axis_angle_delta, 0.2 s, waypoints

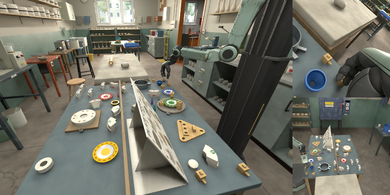R 390 -390 91, 0 5 -100, 23 -97 -5, 44, tips 19 25 149, 31 87 150, 9 88 150, -13 48 79. Base. Camera 794 705 501, -17 -86 -48, -98 20 -1

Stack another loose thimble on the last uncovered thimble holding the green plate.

position: -0.8 -5.4 -0.5; rotation: -0.24 0.02 -0.97 9.3; gripper: 4.4; thumb: 0.0 -0.1 0.0; index: 0.0 0.0 0.0; ring: 0.0 0.0 0.0
base: 0.0 0.0 0.0
